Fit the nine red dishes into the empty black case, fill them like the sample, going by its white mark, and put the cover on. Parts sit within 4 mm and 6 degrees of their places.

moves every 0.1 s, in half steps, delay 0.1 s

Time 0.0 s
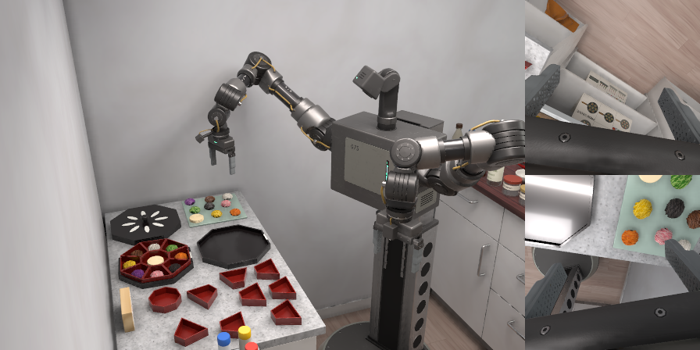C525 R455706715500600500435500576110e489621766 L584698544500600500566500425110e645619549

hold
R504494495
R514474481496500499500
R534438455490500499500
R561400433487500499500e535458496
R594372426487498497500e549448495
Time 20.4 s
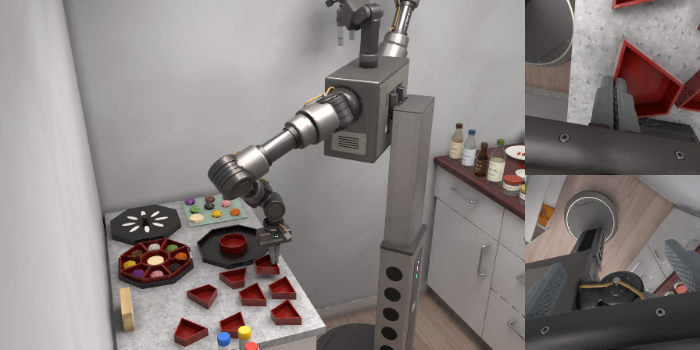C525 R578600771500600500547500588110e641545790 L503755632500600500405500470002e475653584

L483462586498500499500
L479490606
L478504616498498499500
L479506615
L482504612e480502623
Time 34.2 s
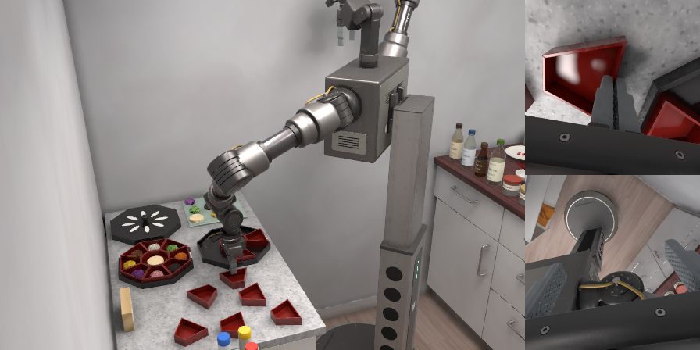C525 R578600772500600500547500588110e641545790 L468762625500600500469500595002e475648582

hold
hold
L500472500
L499446504
L486434528500490500500
L471438557500478500500
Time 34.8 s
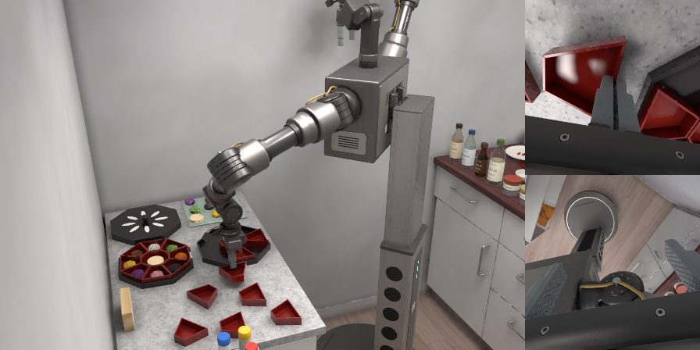C525 R578600771500600500547500588110e641545790 L468754626500600500468500595002e476645580

L458462585500468500500
L447490603498460499500
L444504610498456499500e449516607
L445506609499456502500e457514611
L446504607499456502500
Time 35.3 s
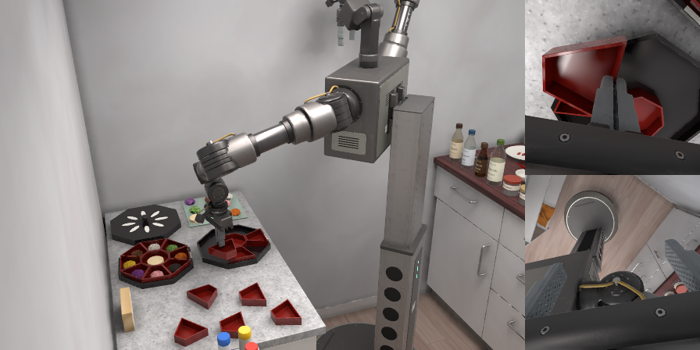C525 R577600772500600500547500588110e641545790 L455748651501600500438501578002e466646598

L446502607502456501500
L448504606502458501500
L447504603500464500500
L455504588499472502500
L468502565499482502500
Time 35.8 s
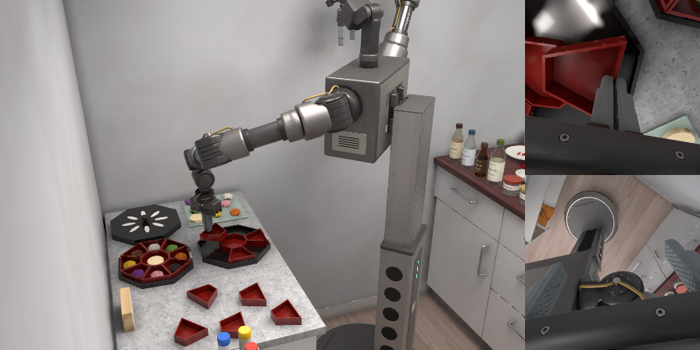C525 R578600772500600500547500588110e641545790 L441750678501600500414501550002e459650626

L484500534502492501500
L495498509502498501500
hold
hold
hold
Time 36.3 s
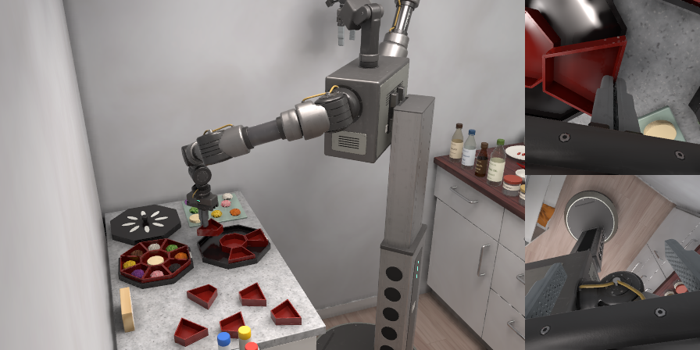C525 R578600771500600500547500588110e641545790 L438750684500600500411500545002e459651636

hold
L500502503
hold
hold
hold
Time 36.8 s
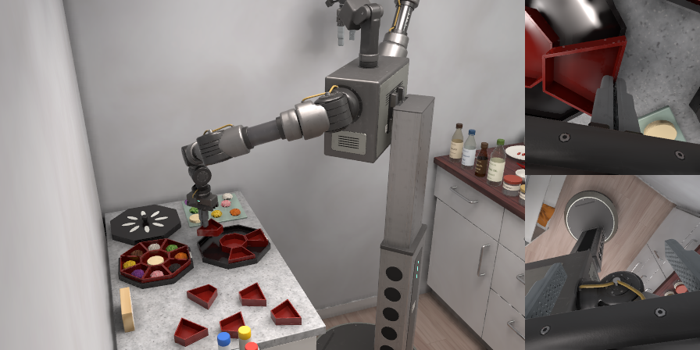C525 R578600772500600500547500588110e641545790 L438750685500600500411500545002e459652637

L498516499
L498530499500498500500
L504530498
L505518497
L504514498
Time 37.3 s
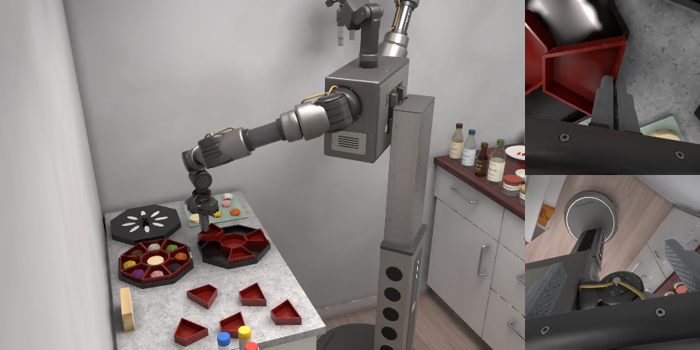C525 R577600772500600500547500588110e641545790 L438755685500600500410500544002e460655638

L503516497
L501522498
L500522500
L499514502
hold
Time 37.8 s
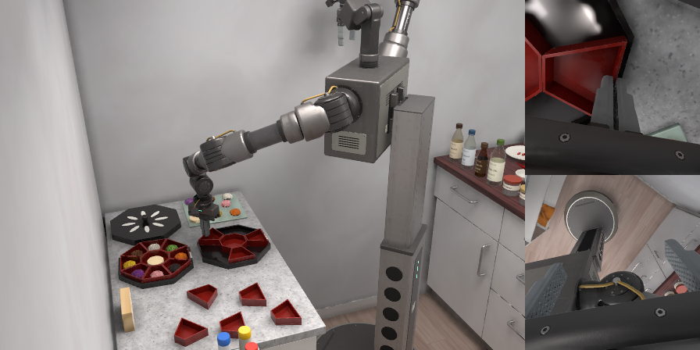C525 R578600772500600500547500588110e641545790 L438760684500600500410500544002e462658639

hold
L501502498500500500513
hold
L500502500
hold
hold
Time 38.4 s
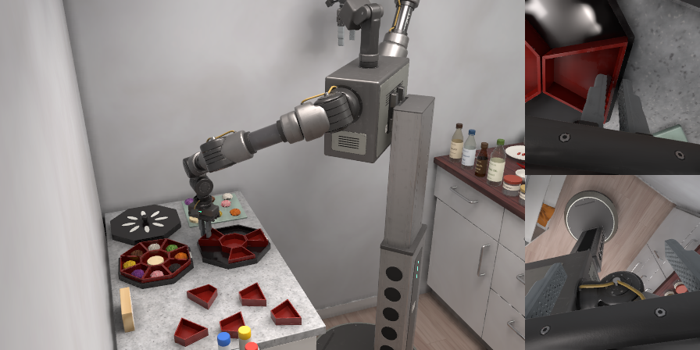C525 R578600772500600500547500588110e641545790 L438761684500600500410500545015e462658639

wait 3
L501498498
hold
hold
L500500500
hold
L500498500
L500482500
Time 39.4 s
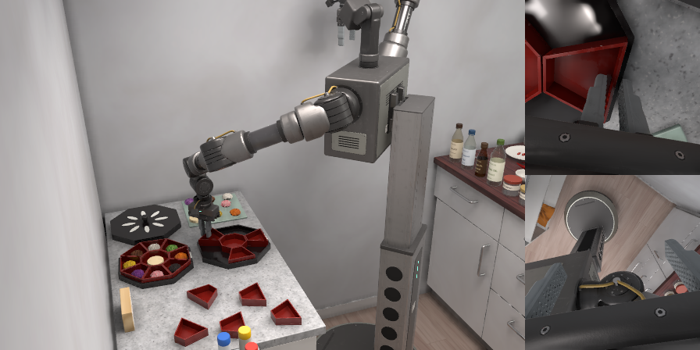C525 R578600772500600500547500588110e641545790 L438760684500600500410500545015e462658638

L500462494500502500500
L501458472500514500500e489464461
L502464443500530500500e490462438
L504480410500546500500e496468417
L504496386500556500500e503474402
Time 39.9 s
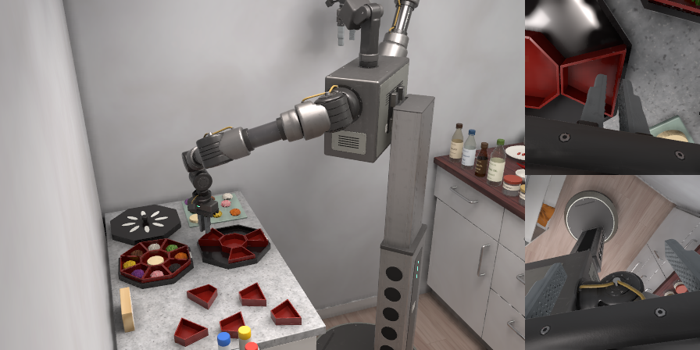C525 R578600772500600500547500588110e641545790 L439752678500600500416500554015e460651630

L503504375501566498500
L503504375501574498500
L506504378500576500500
L506504378500578500500
L505502379500580500500
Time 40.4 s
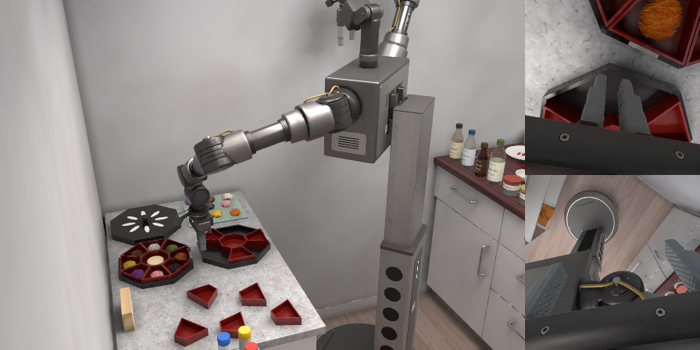C525 R577600771500600500547500588110e641545790 L440753646500600500463500593015e463645604

L504502376500580500500
L506504375500578500500e532474430
L503504378500574500500e537482434
L504504376500570500500e541492435
L503504381499560502500
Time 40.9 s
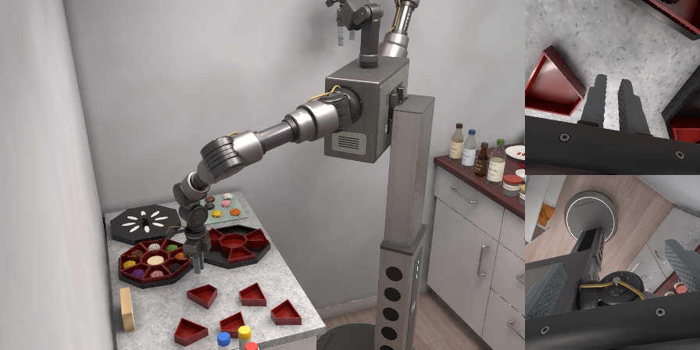C525 R578600772500600500547500588110e641545790 L441753613500600500534500594015e472639584

L505502400499546502500
L503500426500532500500
L500500460500516500500
L499500489
hold
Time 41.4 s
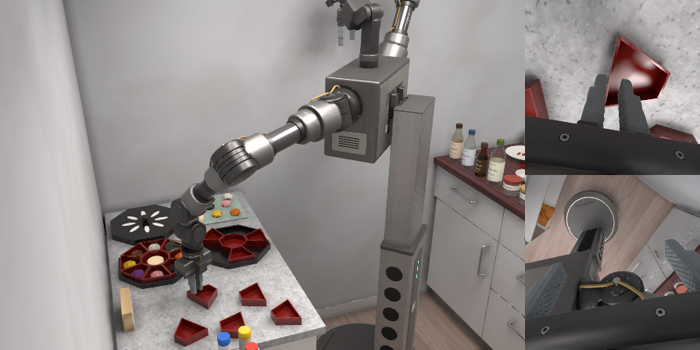C525 R578600771500600500547500588110e641545790 L442754590500600500566500575015e479638573

L500500500
L500502500
L501514498
L501528498500498500500
L501534498
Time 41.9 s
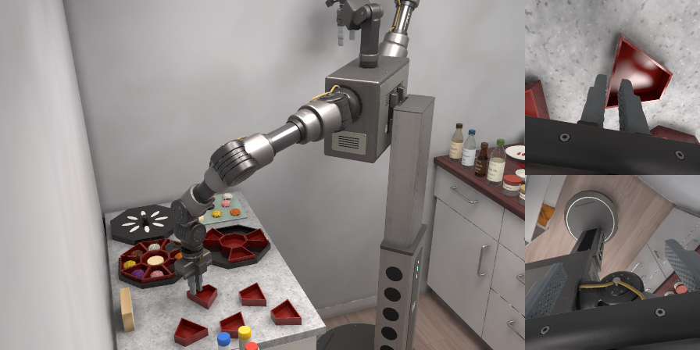C525 R578600772500600500547500588110e641545790 L442755590500600500566500575015e479638574

L499532502500498500500
L500520500500498500500
hold
hold
hold
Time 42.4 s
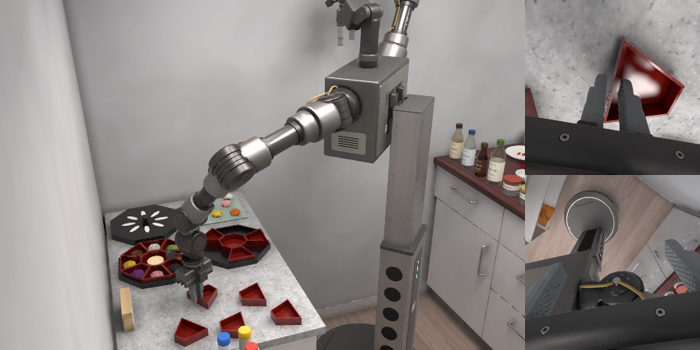C525 R577600772500600500547500588110e641545790 L442762590500600500564500576015e478642577

L500500500500500500485
hold
hold
hold
hold
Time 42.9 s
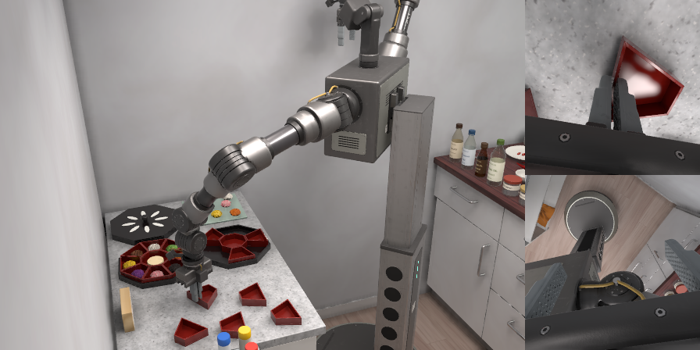C525 R578600772500600500547500588110e641545790 L442762590500600500564500576002e478642577

hold
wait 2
L500472500
L500444506500498500500
L506432532500494500500
L513440564500492500500
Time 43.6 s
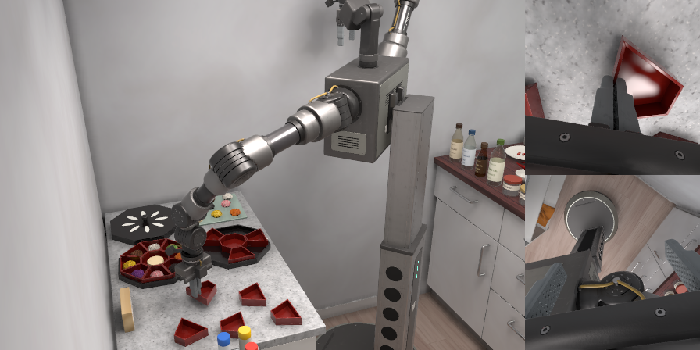C525 R577600772500600500547500588110e641545790 L442756590500600500564500577002e479639574

L519464594500488500500
L519492612500486500500e467502541
L521506619498484499500e456512560
L520506621500484497500e456514565
L522506620501484498500e459518568
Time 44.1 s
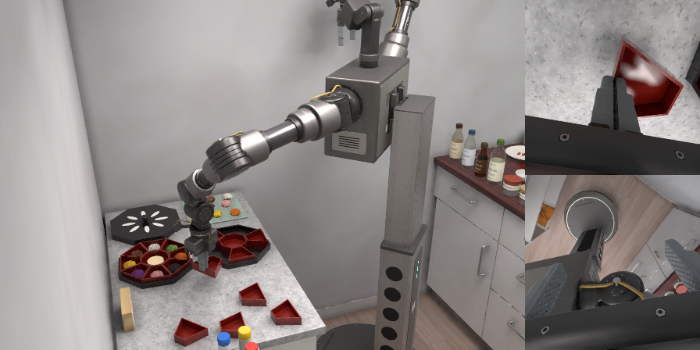C525 R578600772500600500547500588110e641545790 L446748615499600499555501584002e474636580

L522506615500486500500e461516572
L521504595500490500500
L515502571500494500500
L507502538
L501502511
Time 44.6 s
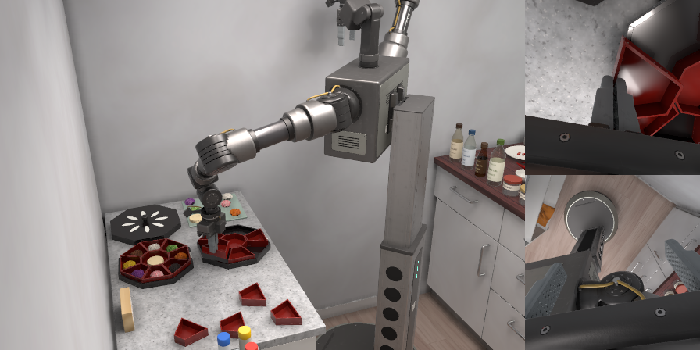C525 R578600772500600500547500588110e641545790 L451750642500600499545501589002e465641597

hold
hold
hold
hold
L502516501500498500500
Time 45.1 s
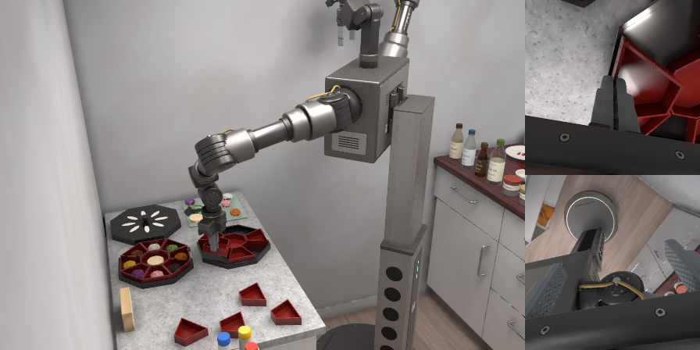C525 R578600771500600500547500588110e641545790 L451750643500600500545500589002e465641598

L502530501
L503528503
L502518504
L502514504
L502516504
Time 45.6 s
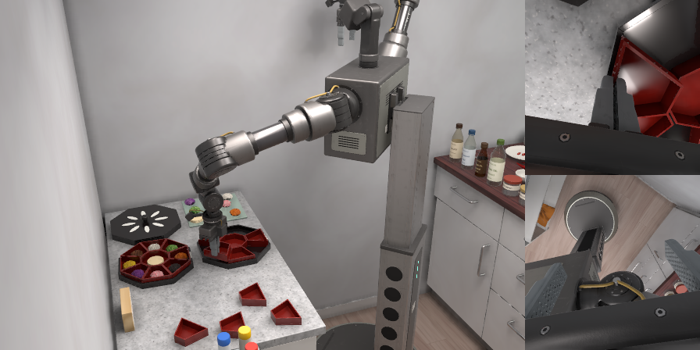C525 R577600772500600500547500588110e641545790 L452755644500600500544500590002e464645600

L502520501
L500524500
L500516500
hold
hold
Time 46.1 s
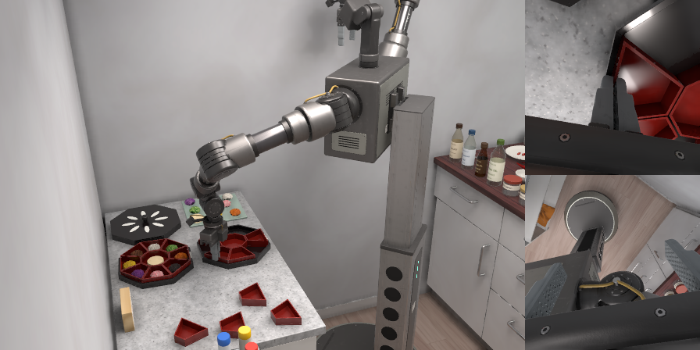C525 R578600772500600500547500588110e641545790 L452760644500600500544500590002e465648602

L501502498500500500513
hold
hold
hold
hold
L500498500
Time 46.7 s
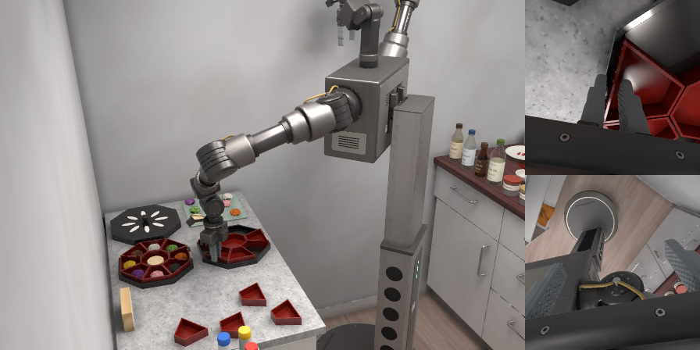C525 R578600772500600500547500588110e641545790 L452761644500600500544500590015e465648602

hold
hold
hold
L500480500
L500462494
L497458470
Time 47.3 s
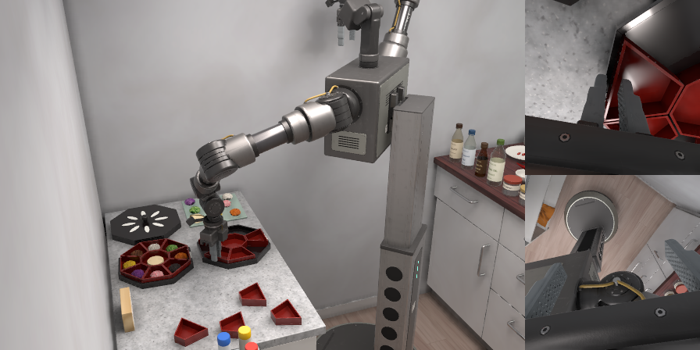C525 R578600772500600500547500588110e641545790 L452759644500600500544500590015e465647601

L494466439500502500500
L491480404e529472430
L488496380501502498500e539476422
L486504371500504500500e546480420
L487506369e546484429
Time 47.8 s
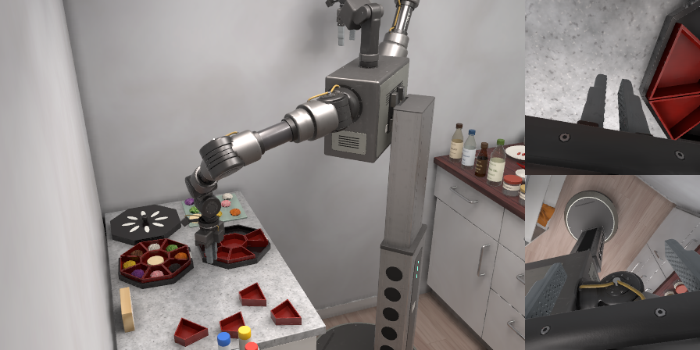C525 R578600772500600500547500588110e641545790 L450752625500600500545500589015e471640586

L489504373500502500500
L487504372500504500500
L487504372
L487502372500502500500
L487504372500502500500
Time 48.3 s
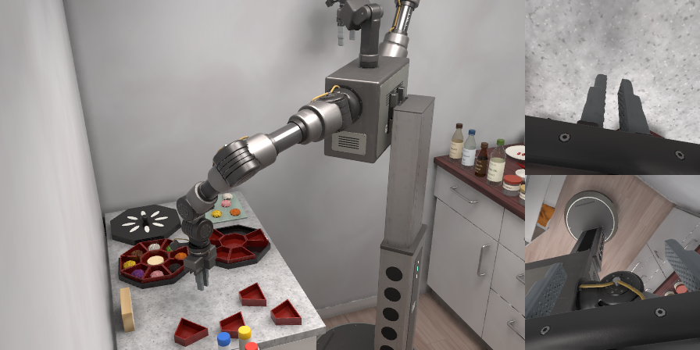C525 R578600772500600500547500588110e641545790 L447753590500600500548500588015e482637570

L486504373
L490504393499502502500
L492502421
L496500459
L498498487
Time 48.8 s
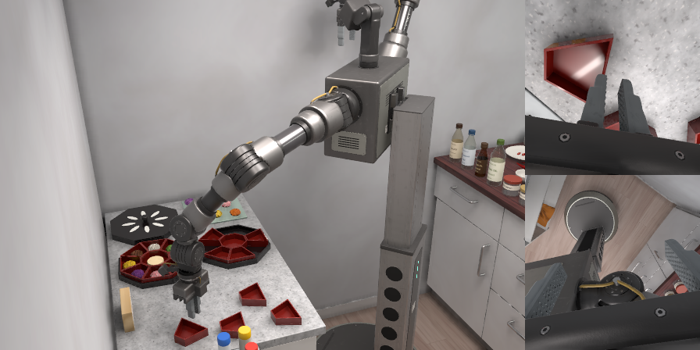C525 R578600771500600500547500588110e641545790 L444754560500600500550500587015e487638566

hold
hold
hold
hold
L502516501
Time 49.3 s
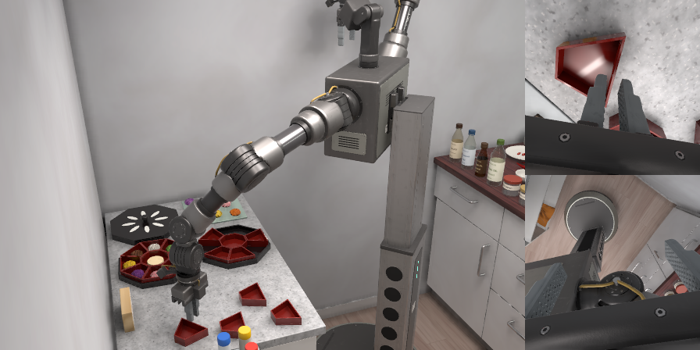C525 R578600772500600500547500588110e641545790 L443754559500600500550500587015e487638566

L503530503500502500500
L502534501
L500532500
L502520501
hold
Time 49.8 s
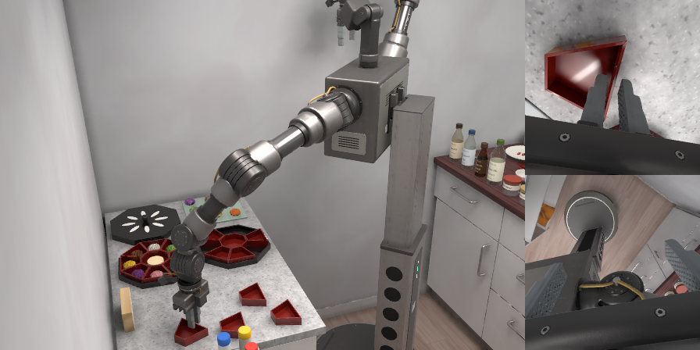C525 R578600772500600500547500588110e641545790 L444761559500600500551500586015e485643569

L500500500
hold
L500500500500500500485
hold
hold
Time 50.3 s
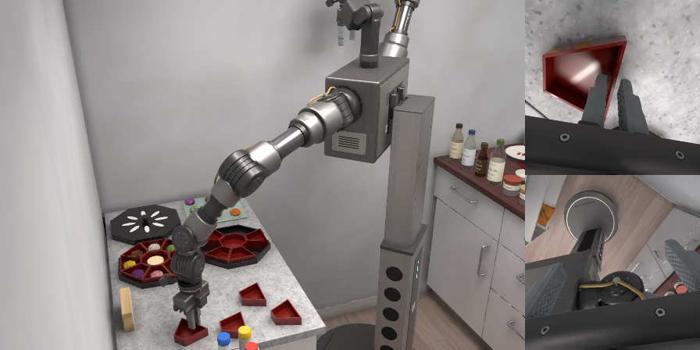C525 R578600772500600500547500588110e641545790 L444762559500600500551500586006e484644569

hold
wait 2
L500474500
L500446506500496500500
L499432531500480500500
L497434561501460498500
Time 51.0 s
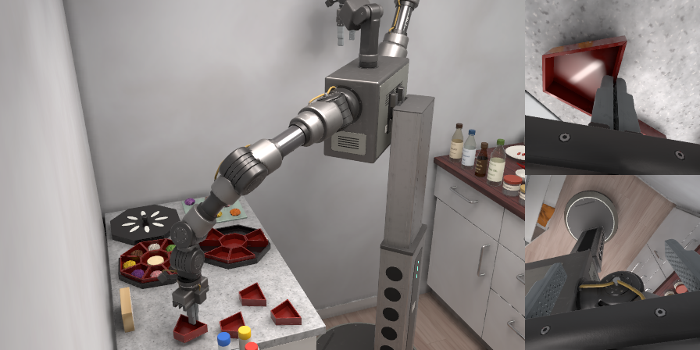C525 R577600772500600500547500588110e641545790 L444756559499600500550500587002e486640566

L493460590501442498500
L492488610500432497500
L490504618498426499500
L488504620500418500500
L491504617500414500500
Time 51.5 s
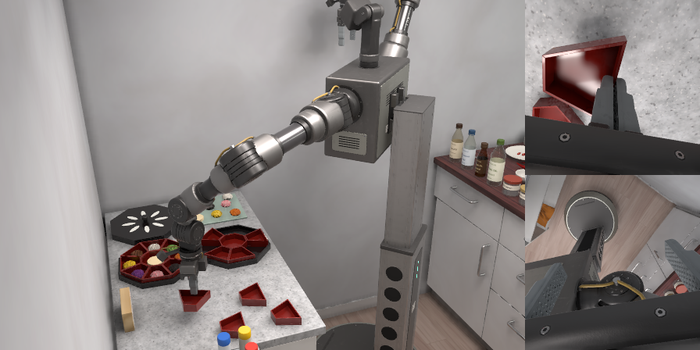C525 R578600772500600500547500588110e641545790 L442748583500600500499500600002e485636567

L492502618501410498500
L494502617500410500500e461520554
L492502618500408500500e456516563
L492504618500408500500
L491502617500410500500
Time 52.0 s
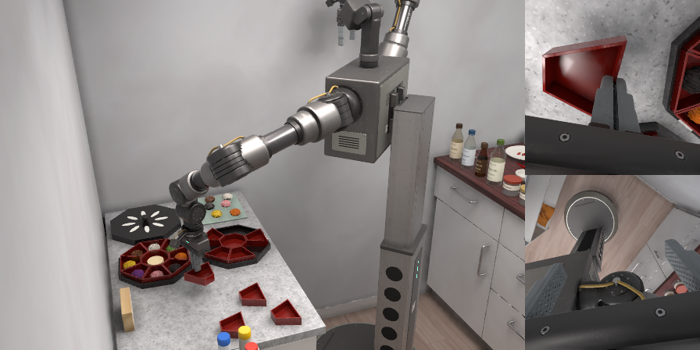C525 R578600771500600500547500588110e641545790 L440749614500600500426500567002e474641581

L491502617500414500500
L491502617500418500500
L492504615500426500500
L494502614500434500500
L494502595500448500500
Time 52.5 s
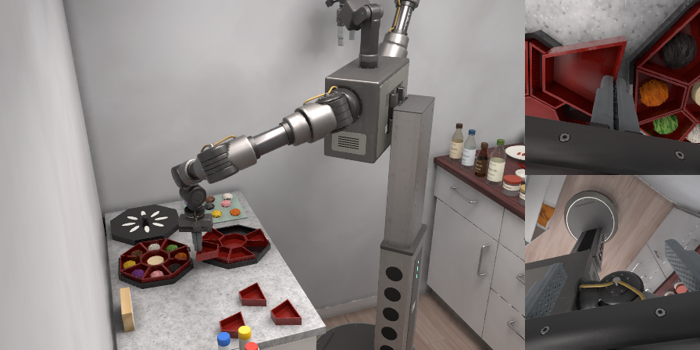C525 R578600771500600500547500588110e641545790 L437749646500600500400500496002e465649602

L495502570500466500500
L498500536500482500500
hold
hold
hold
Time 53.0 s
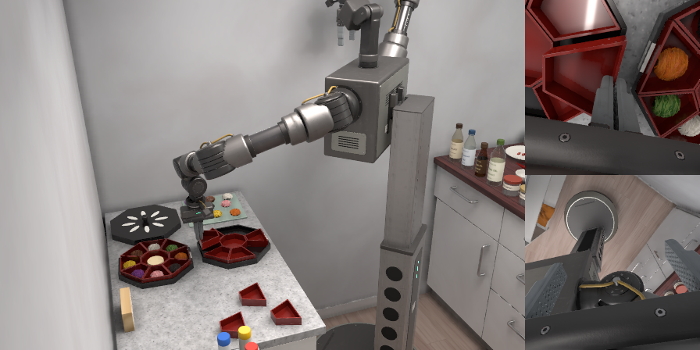C525 R578600772500600500547500588110e641545790 L436750661500600499405500468002e462653615

L500518500
L500532500
L504530501
L506518502
L506514500
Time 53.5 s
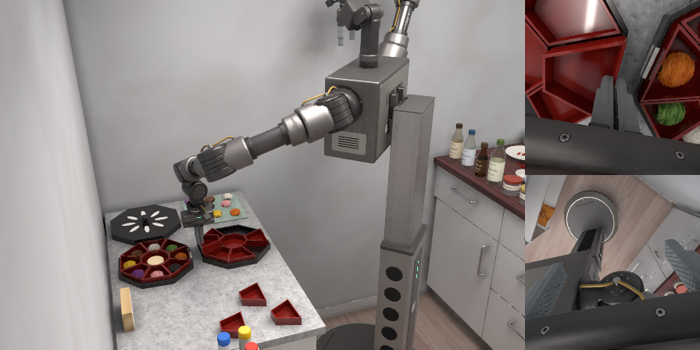C525 R578600772500600500547500588110e641545790 L436755661500600500405500468002e463656616

L503516500
L500520500
L500522500e501506508
L500516500
hold
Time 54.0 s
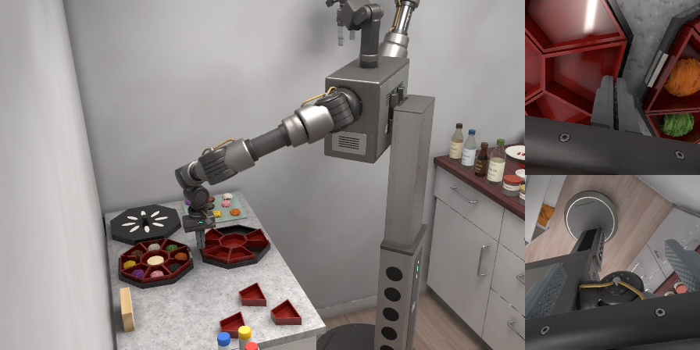C525 R578600772500600500547500588110e641545790 L437760661500600500405500468002e463658617

hold
hold
L500502500500500500513
hold
hold
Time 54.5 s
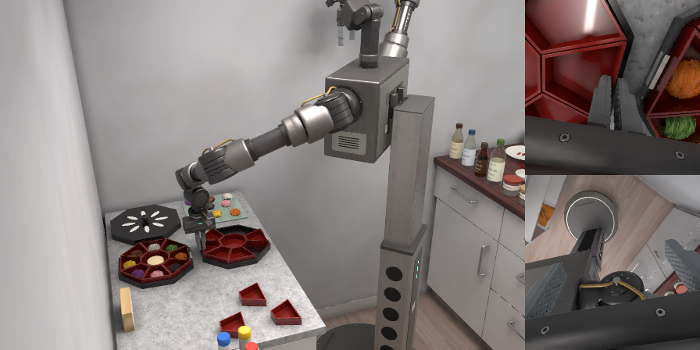C525 R578600772500600500547500588110e641545790 L437760661500600500405500468013e463658618

hold
hold
L501498498
hold
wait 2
L500480500
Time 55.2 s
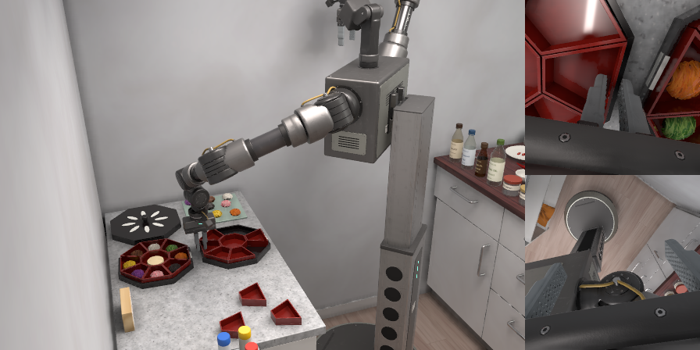C525 R578600772500600500547500588110e641545790 L437760661500600500405500468015e463658618

L503462497
L520458477
L541466453
L563482425
L577496405
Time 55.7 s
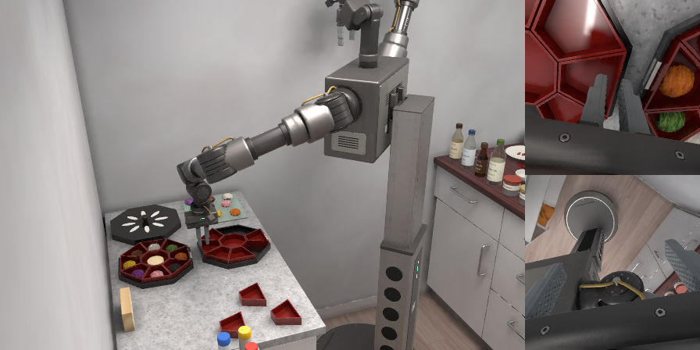C525 R577600772500600500547500588110e641545790 L441753657500600500405500468015e464654609

L584504401
L585504402e548480399
L585504402e552474404
L585504402e559472405
L585504402e563472412
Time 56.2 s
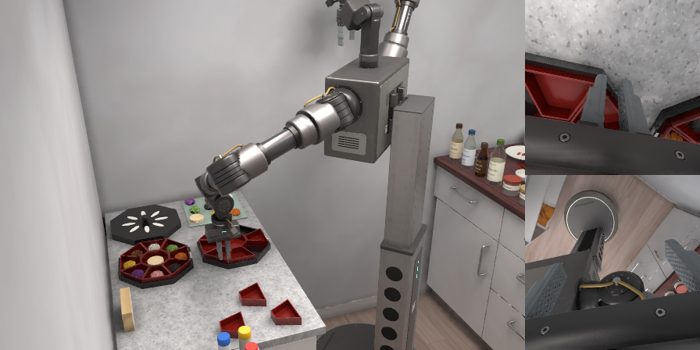C525 R578600771500600500547500588110e641545790 L463753631500600500405500468015e476649582

L585504399e567466417
L583506402
L581504404
L568502419
L551502438
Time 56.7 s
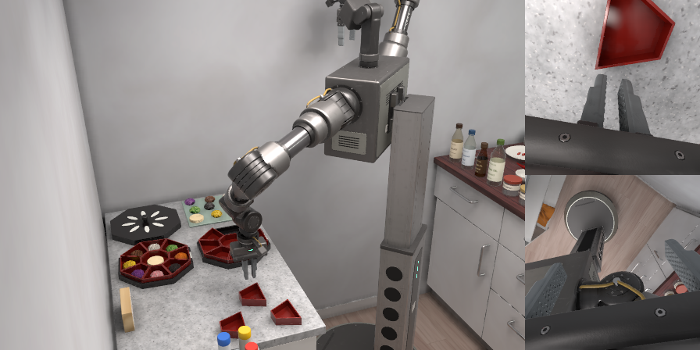C525 R578600771500600500547500588110e641545791 L486754604500600499405500468015e493641561

L529502467
hold
L500500500500502500500
L499500502
hold
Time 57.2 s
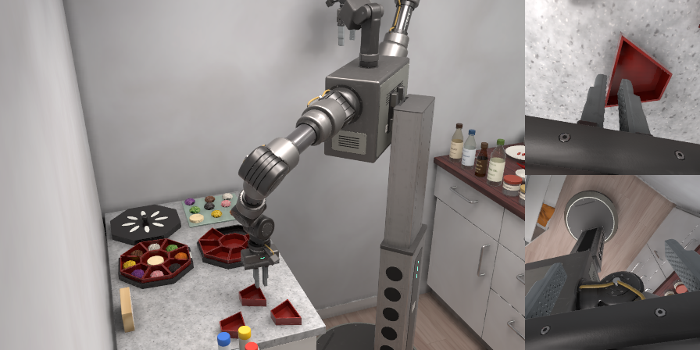C525 R578600772500600500547500588110e641545791 L493754596500600500405500469015e499636556

L500502500
L500514500
L500528500
L502534501501498498500
L499532502
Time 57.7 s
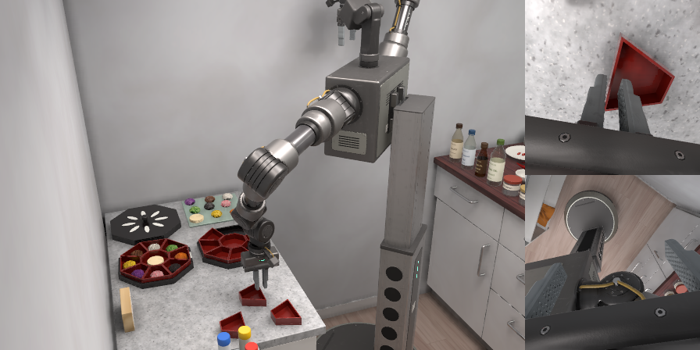C525 R578600772500600500547500588110e641545791 L493757596500600500405500469015e498638557

L500518500
L500506500
hold
hold
L500500500499500502485
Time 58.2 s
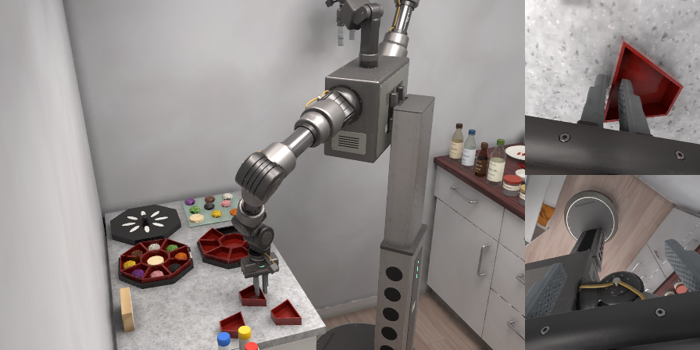C525 R578600772500600500547500588110e641545791 L493762596500600500405501468015e497641558

L500500500
hold
hold
hold
hold
L500468500
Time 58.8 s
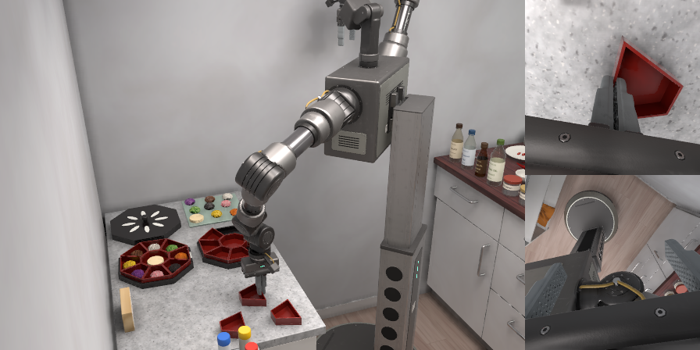C525 R578600772500600500547500588110e641545791 L493762596500600500405500468002e497641558

L499438507500504500500
L500432543500516500500
L503444582501530498500
L502470610500542500500
L499494626500550500500e421564582
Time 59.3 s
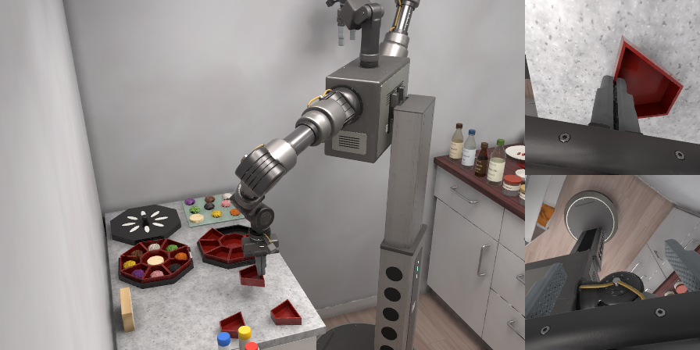C525 R578600771499600500547500588110e641545791 L493748607500600501401500483002e497637558

L498506633498552499500
L498506633498554499500
L503506633500552500500
L503504627500546503500
L503504609499536502500
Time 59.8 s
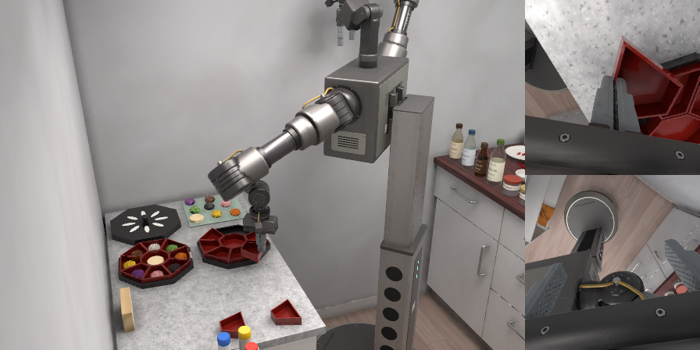C525 R577600772500600500547500588110e641545790 L493749642500600500405500531002e475655585

L501504584500524500500e462514602
L500502545500512500500e477498557
Le491496519
hold
hold
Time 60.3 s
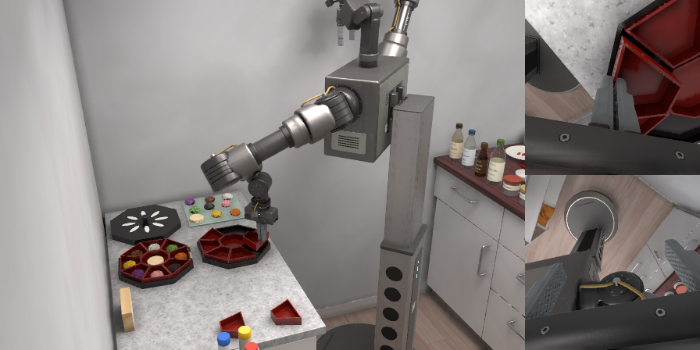C525 R577600772500600500547500588110e641545790 L493750657500600500411500545002e467659607

hold
hold
L499516502
L499532502
L497528500
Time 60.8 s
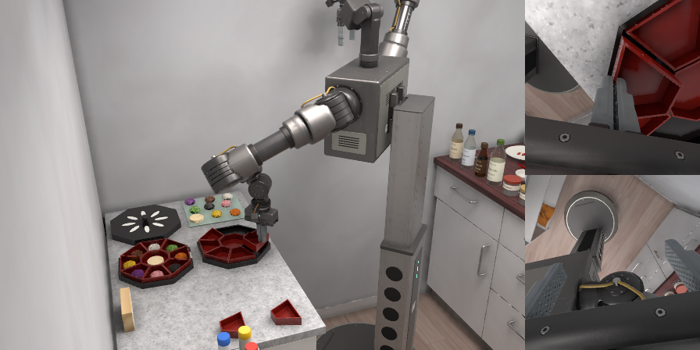C525 R578600772500600500547500588110e641545790 L493752657500600500411500545002e467660606

L493516502
L496514502
L499518502
L500522500
L500522500
